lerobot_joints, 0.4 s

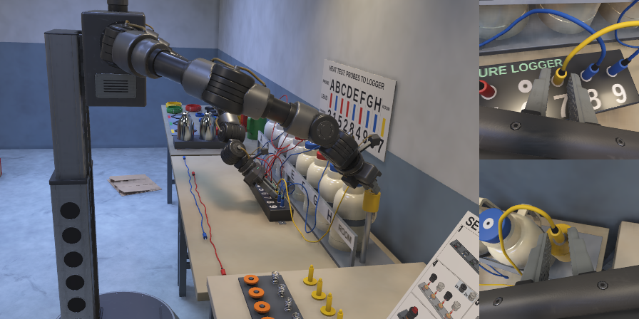R joints 77 53 -101 56 -19 20 82, 731 -498 1009, 68 34 -65, 42 -91 -3, 22. L joints 65 -2 -125 71 -8 -49 120, 586 -69 823, 70 -29 -65, -37 -93 1, 22. Torso joints 858. Base. Camera 118 -1598 1460, 20 93 -31, 98 -20 5
{"right_j1.pos": 76.8, "right_j2.pos": 53.4, "right_j3.pos": -100.8, "right_j4.pos": 56.1, "right_j5.pos": -19.0, "right_j6.pos": 19.8, "right_j7.pos": 81.9, "right_grip.pos": 20, "left_j1.pos": 64.6, "left_j2.pos": -2.1, "left_j3.pos": -124.8, "left_j4.pos": 71.0, "left_j5.pos": -8.0, "left_j6.pos": -48.7, "left_j7.pos": 120.3, "left_grip.pos": 20, "t1.pos": 857.9, "forward.pos": 0.0, "left.pos": 0.0, "turn_left.pos": 0.0}

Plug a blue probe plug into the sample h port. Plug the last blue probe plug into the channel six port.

{"right_j1.pos": 78.4, "right_j2.pos": 57.4, "right_j3.pos": -100.5, "right_j4.pos": 61.8, "right_j5.pos": -20.5, "right_j6.pos": 18.1, "right_j7.pos": 81.7, "right_grip.pos": 20, "left_j1.pos": 66.4, "left_j2.pos": 1.0, "left_j3.pos": -123.6, "left_j4.pos": 80.5, "left_j5.pos": -9.6, "left_j6.pos": -54.7, "left_j7.pos": 120.9, "left_grip.pos": 20, "t1.pos": 858.4, "forward.pos": 0.0, "left.pos": 0.0, "turn_left.pos": 0.0}
